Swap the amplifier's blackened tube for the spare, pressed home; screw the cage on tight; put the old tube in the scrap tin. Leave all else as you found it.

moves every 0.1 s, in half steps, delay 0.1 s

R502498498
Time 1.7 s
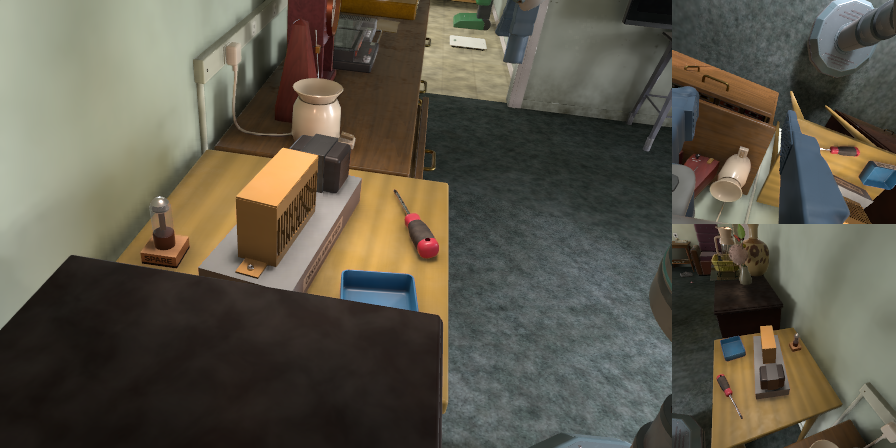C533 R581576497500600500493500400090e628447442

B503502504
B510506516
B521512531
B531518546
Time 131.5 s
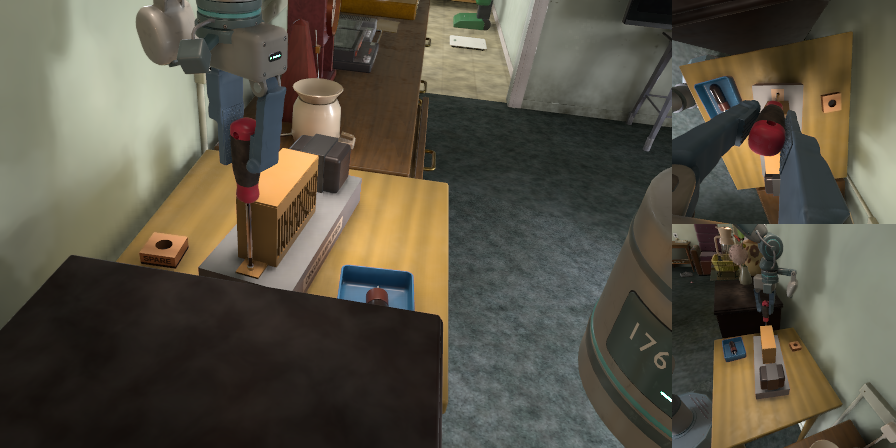C533 R474578393500600500426500567031e552461377

R515506508500612500500
R511500504500580500500
R508494501500542500500
R504488499500504500500
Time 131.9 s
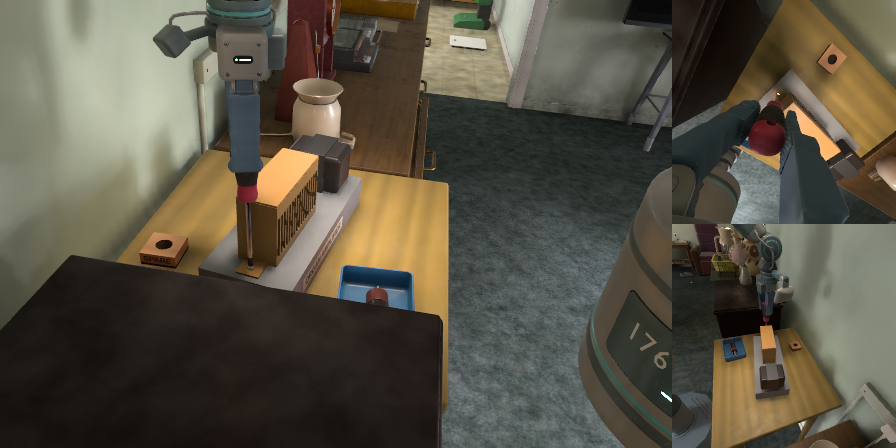C533 R476578394500600500484500599031e553460378

R501484496500470500500
R495486493500432500500
R492492492500402502500
R492496488499386502500
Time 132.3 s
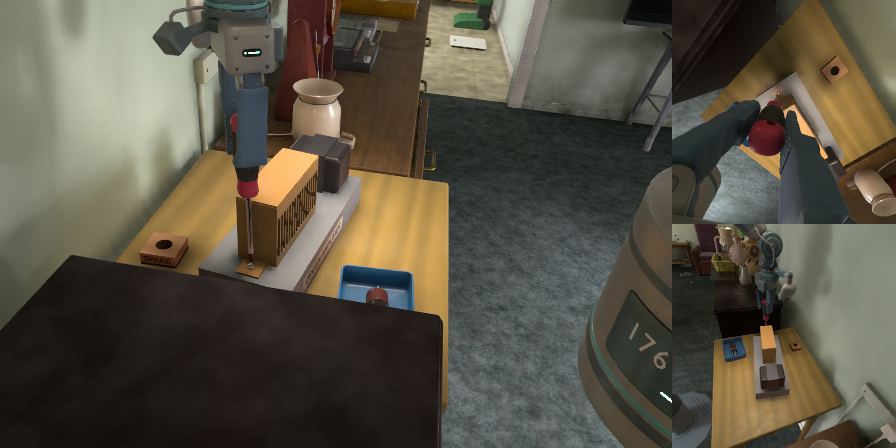C533 R475577394500600500454500589031e554460378

R495496485499382502500
R497496483499382501500
R501496483498380501500
R505496483498380501500
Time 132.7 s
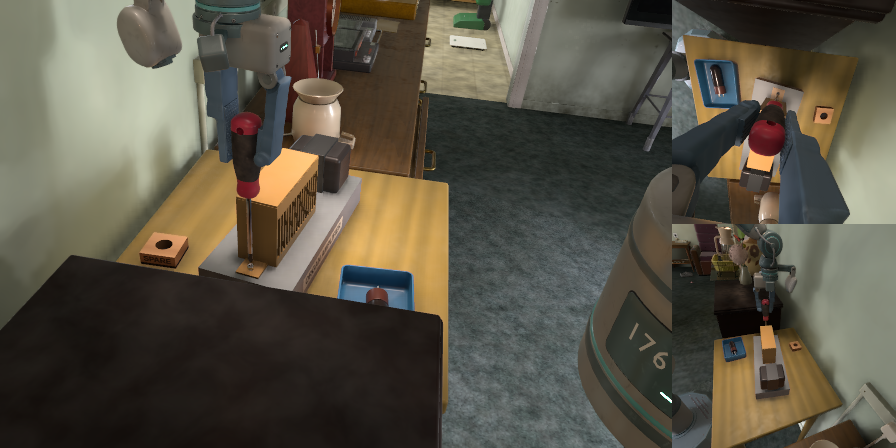C533 R474577391500600500403500523031e553460377

R508496485500380500500
R511496487500382500500
R515496488498382499500
R517496491498380499500
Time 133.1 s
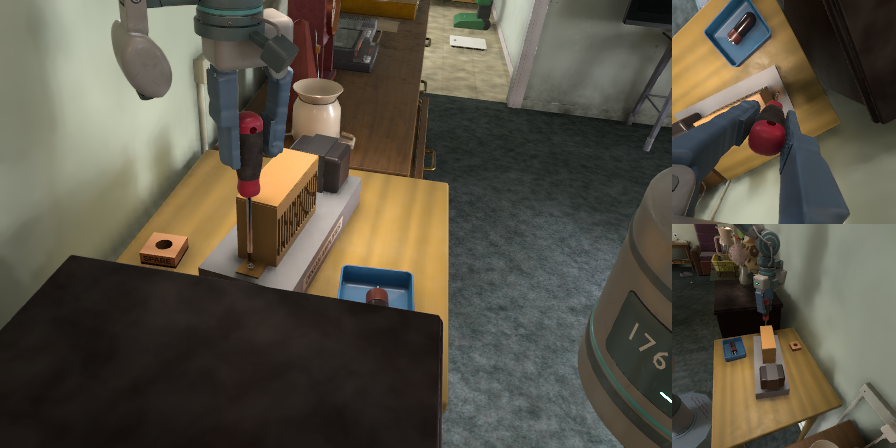C533 R475576388500600500420500440031e554459375

R517496494500380500500
R519496497500380500500
R519496499500380500500
R517496503498380500500
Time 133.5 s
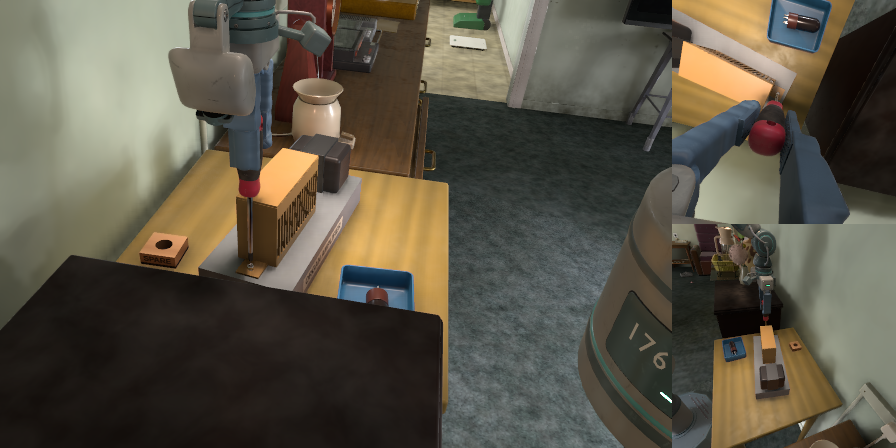C533 R478576387500600500496500400031e556457375

R516498507498380498500
R514496510500380500500
R512496511500382500500
R509496514500382500500
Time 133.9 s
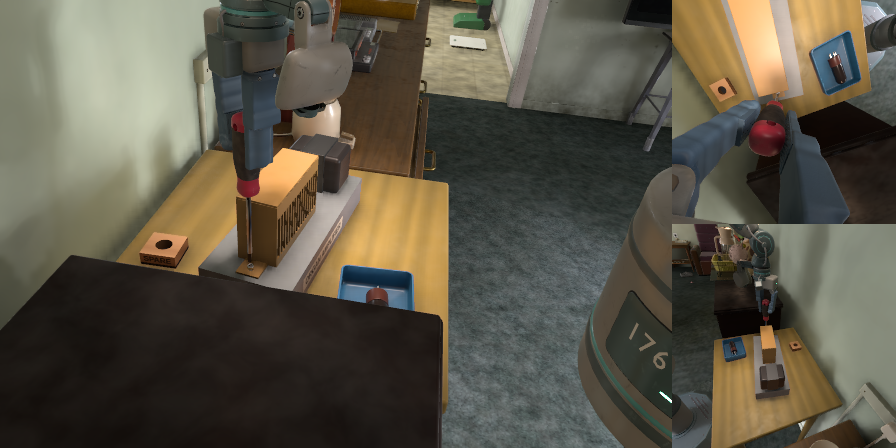C533 R481576389500600499574500433031e557456375

R506496515500384500500
R503496512501404502500
R504496507500430502500
R502496504500462500500
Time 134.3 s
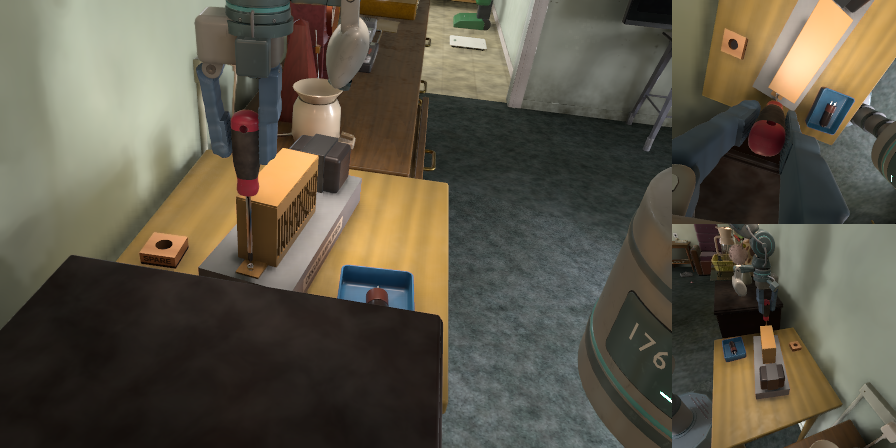C533 R481576392500600500600500502031e558456377

hold
R502498498
R502498498500500502500
R504496499
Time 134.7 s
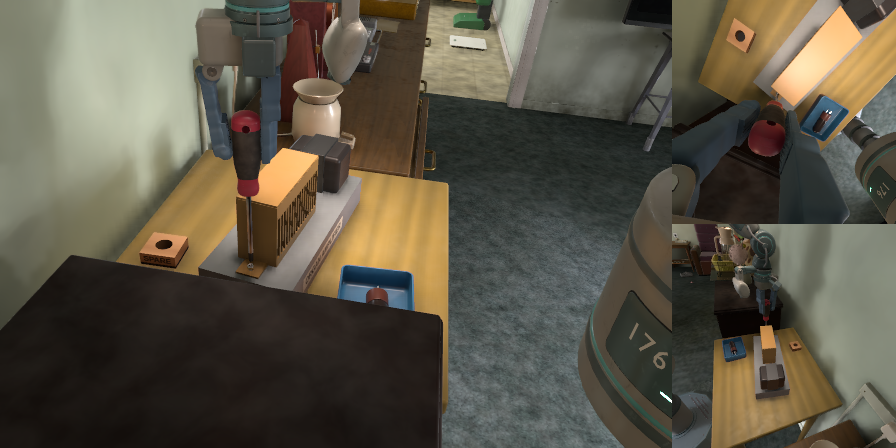C533 R481577392501600500599500513031e557456377

hold
hold
R502498498
R502502498
R502508498
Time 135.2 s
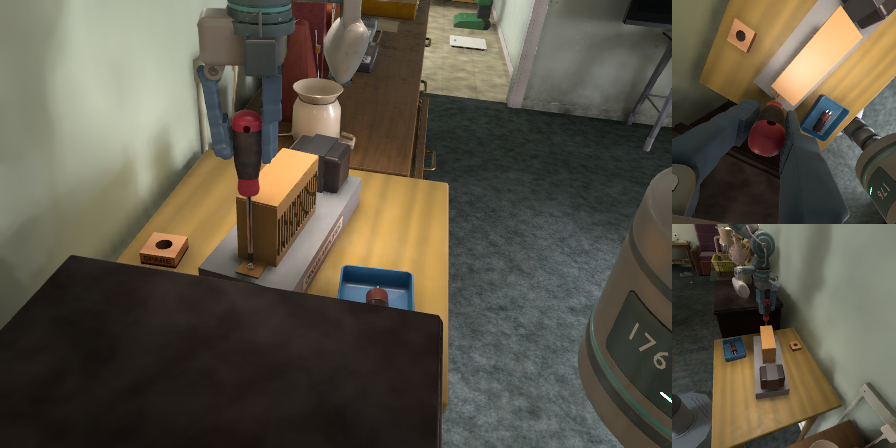C533 R481577392500600500599500513031e558456377

R502510498500504500500
R505508495502530500500
R505506491500562500500
R503506486500590500500
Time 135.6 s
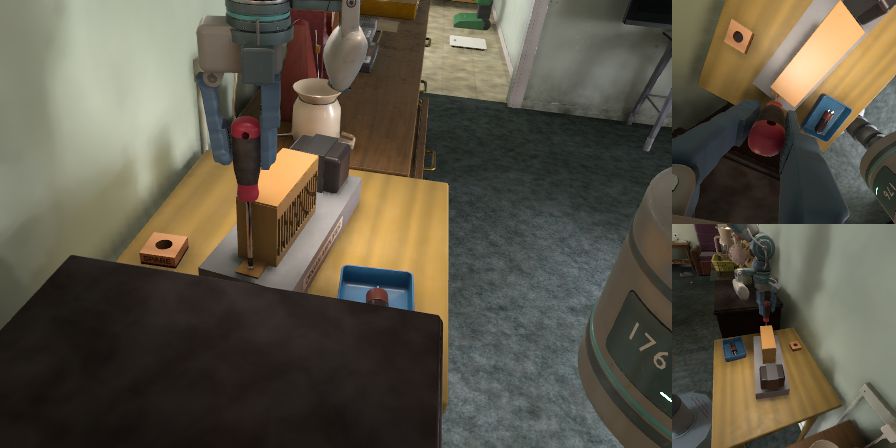C533 R481578392500600500600500505031e557457377

R499506484500610500500
R496506485500620500500
R495506487500620500500
R494506490498620501500
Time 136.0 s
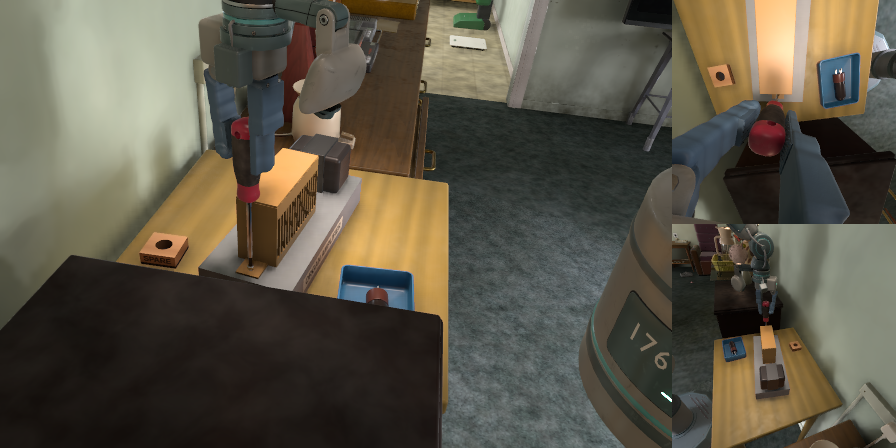C533 R481578389500600500576500436031e556457375

R492506491502622501500
R487506494502622501500
R488506498500620500500
R488506502500620502500
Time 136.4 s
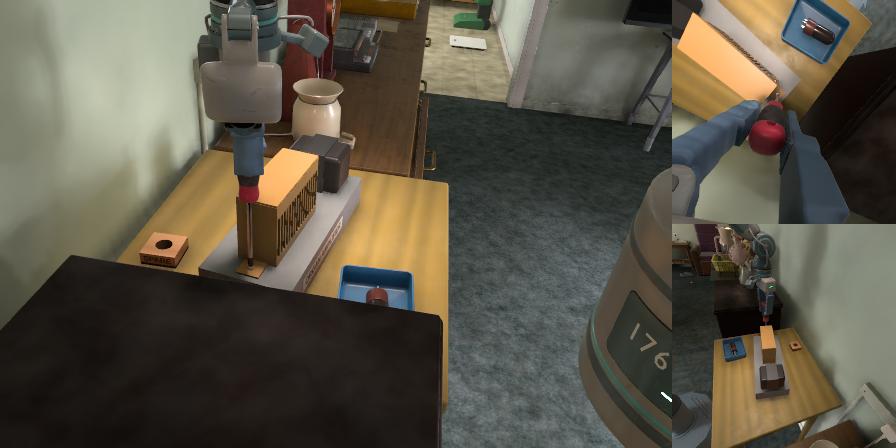C533 R478578387500600500499500400031e555458375

R489506505500622502500
R490506507503622501500
R492504509501620502500
R496504512502620501500
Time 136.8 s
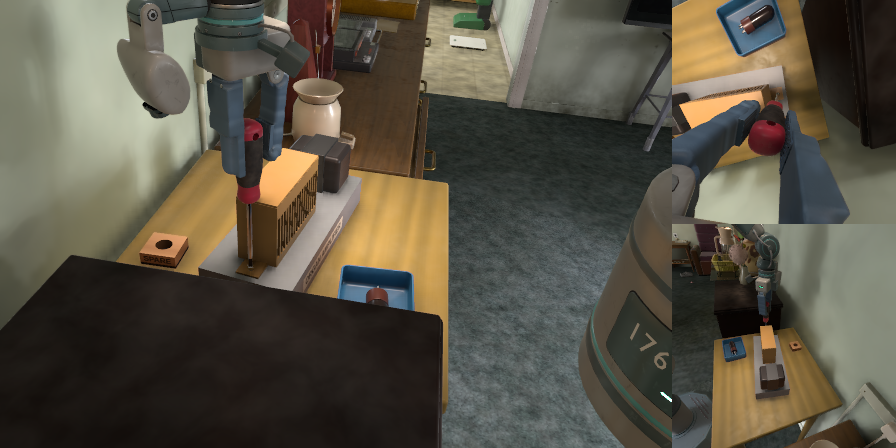C533 R475579388500600500430500429031e553461375

R497504514502620501500
R501504515502622500500
R506504514502622500500
R509504515502620502500
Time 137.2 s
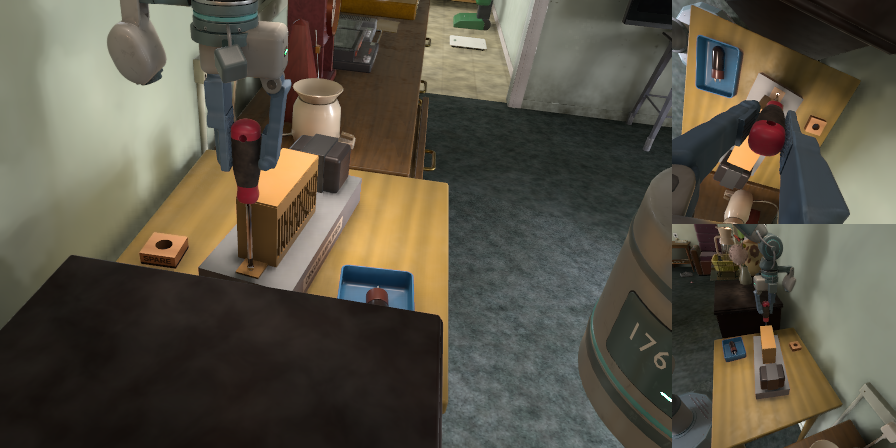C533 R473579391500600500402501519031e552462377

R512504512501620502500
R513504511500620500500
R515504507501612498500
R511498504502580501500
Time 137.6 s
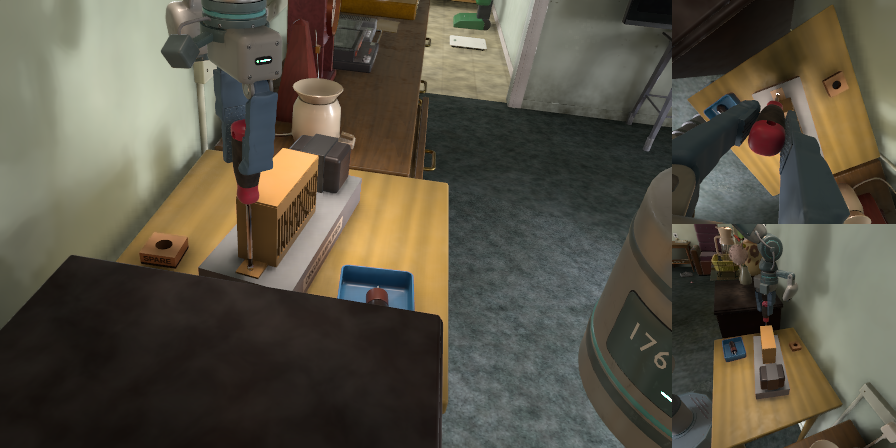C533 R475579394500600499452500588031e553461378

R508492500502542501500
R504486499500504500500
R498482498500470500500
R497486495500432500500
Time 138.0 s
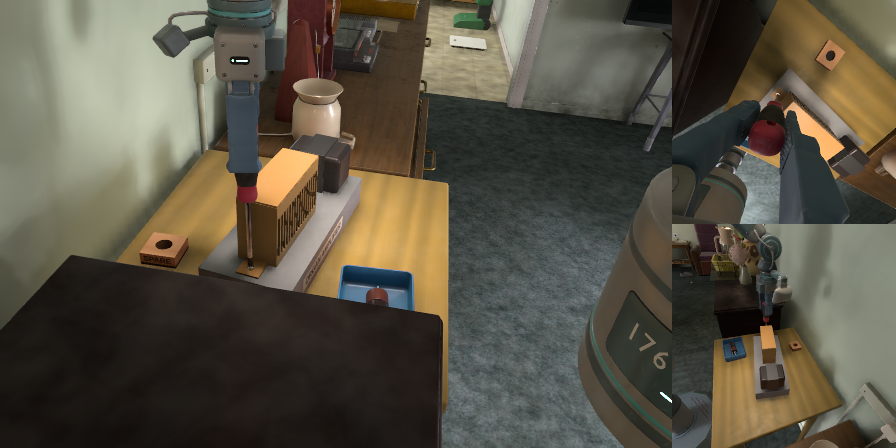C533 R476578394500600500485500599031e554460378

R494492490500402500500
R492496488497386501500
R493496486497382501500
R499496484499382501500
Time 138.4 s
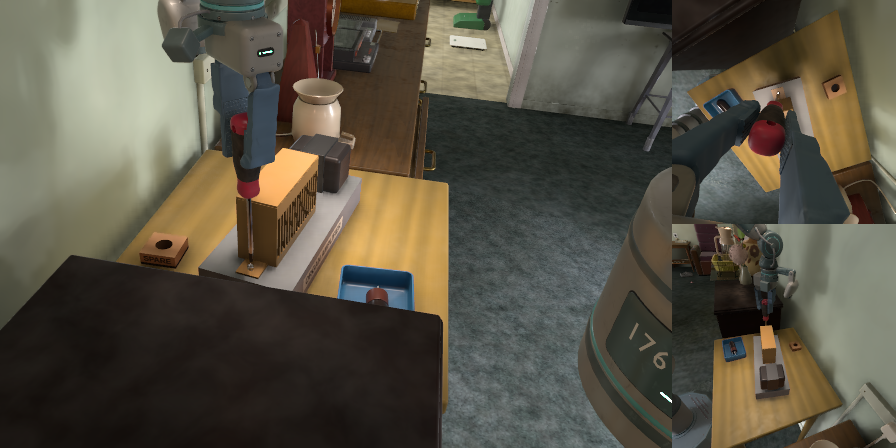C533 R474577393500600500429500571031e553460377

R503496482498382501500
R505496483498380501500
R506496485500380500500
R511496487500380500500
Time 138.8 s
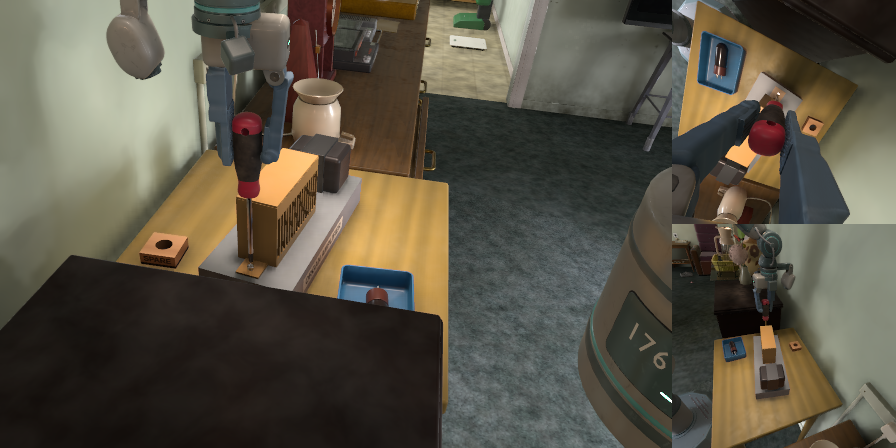C533 R474577390500600500400500502031e553460376

R514496488498380499500
R518496489498380499500
R517496494499382499500
R517496496500382500500
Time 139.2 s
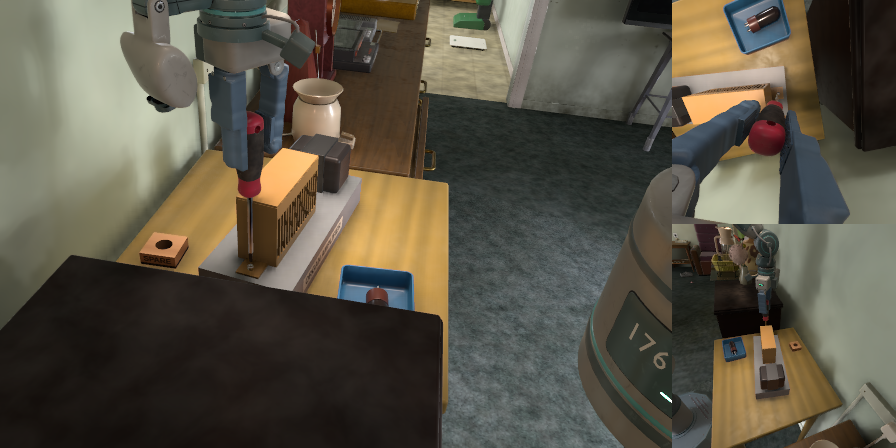C533 R476577387500600500444500417031e555459375

R519498499498380501500
R519496503498380500500
R518496507500380500500
R514496510500380500500
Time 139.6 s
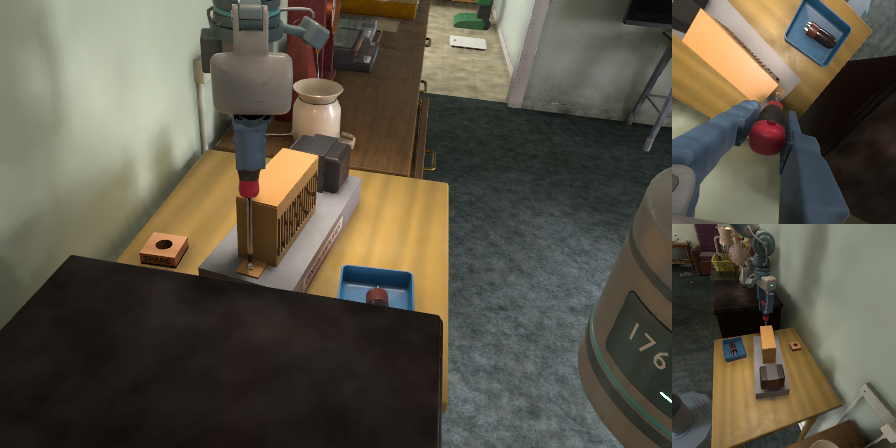C533 R479577387500600499527499404031e557457375

R511496513500380500500
R509496513500380500500
R506496515500384500500
R503496512500406500500
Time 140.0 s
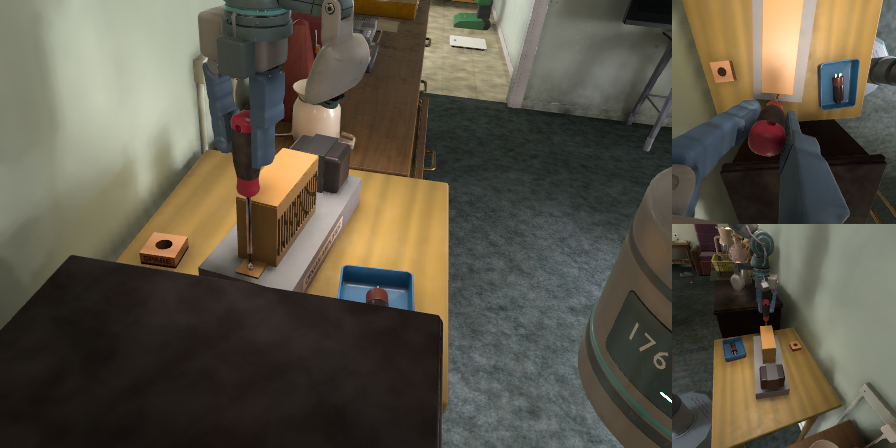C533 R481577389500600499587500450031e558456376

R502498508500432500500
R502498502502462500500
hold
R502496498500498502500
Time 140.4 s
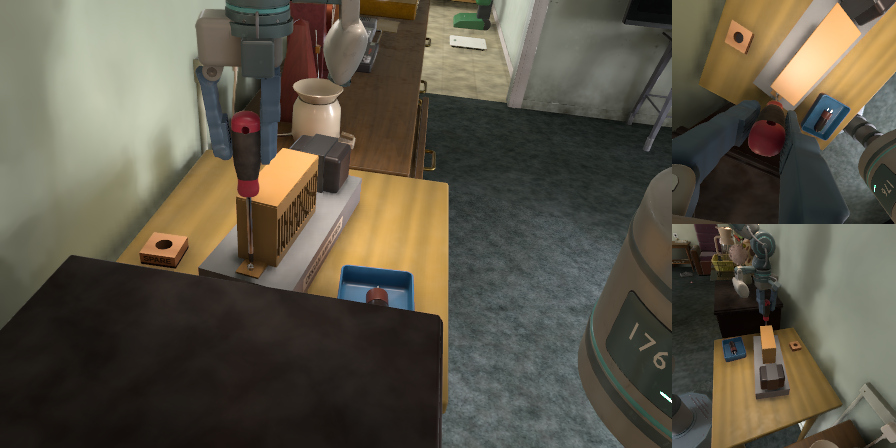C533 R481577392501600500600500510031e557456377

hold
hold
R502498498500500500500
R502502498
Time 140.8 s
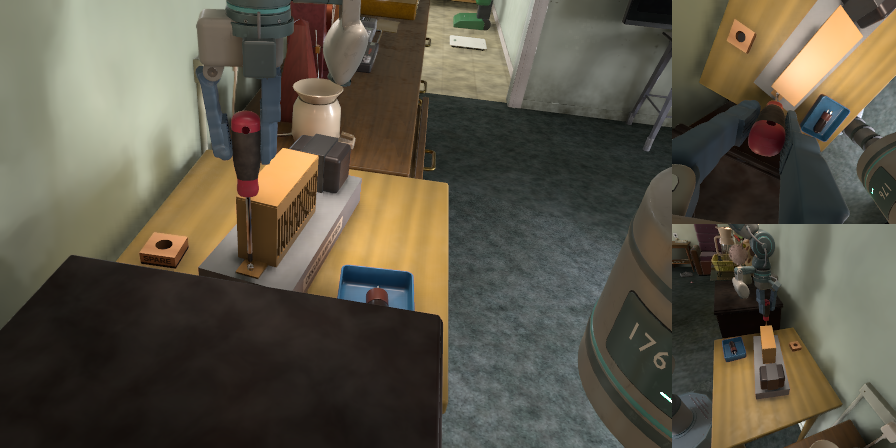C533 R481577392500600500599500512031e558456377

R500506498
R502510498500506500500
R503510494500530500500
R503506490500560502500
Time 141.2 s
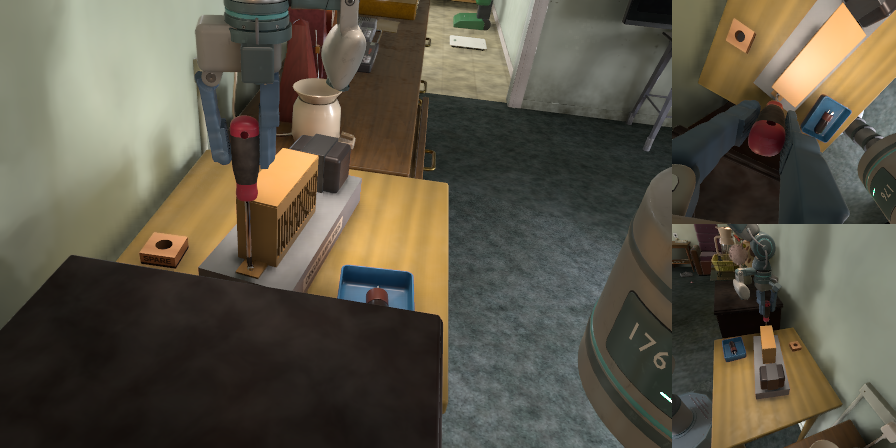C533 R481578392500600500599500511031e556457377

R500504486500590502500
R499504486500610502500
R494504485501618502500
R493504488501620502500
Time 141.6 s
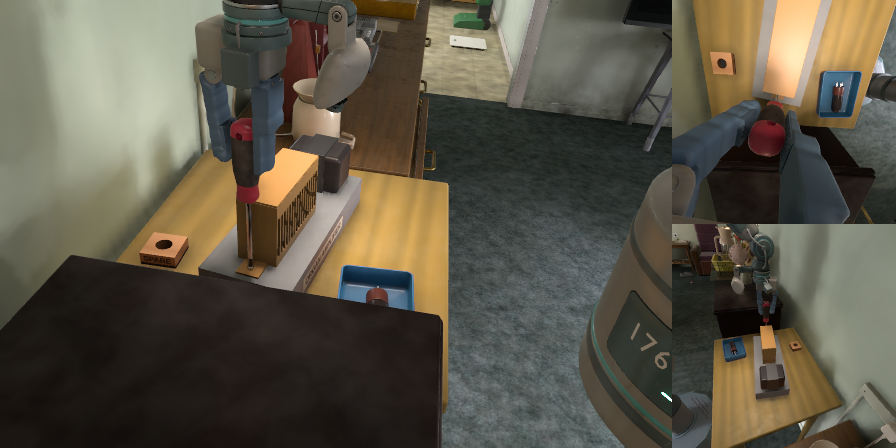C533 R481579389501600500588500453031e556457376

R491504489500620503500
R489504492500620503500
R487504494501620503500
R486504497502622502500
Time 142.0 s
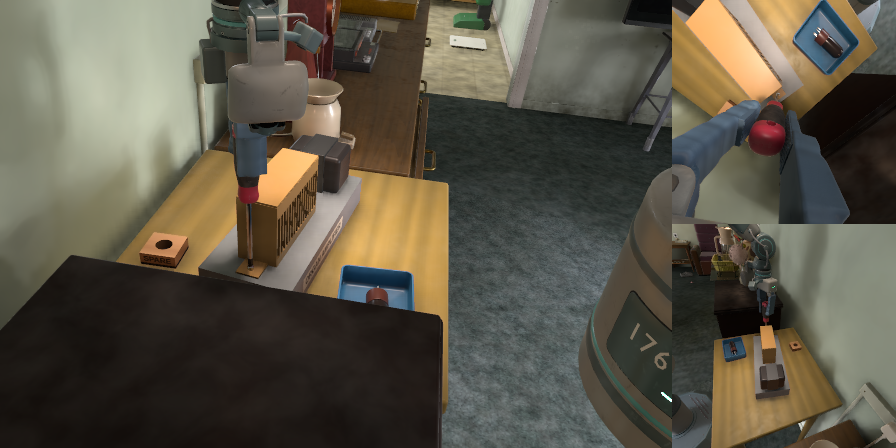C533 R479579387501600500521500402031e555459375

R488504502502622502500
R489504505501620504500
R491504509502620504500
R492504509501620502500
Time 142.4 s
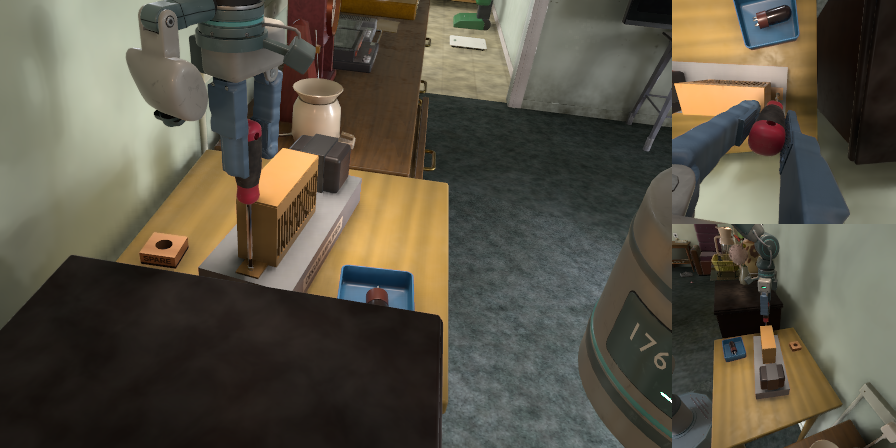C533 R476579387501600500446501416031e553460375

R493504512502620501500
R497504514502620501500
R501504515501622502500
R506504514502622502500
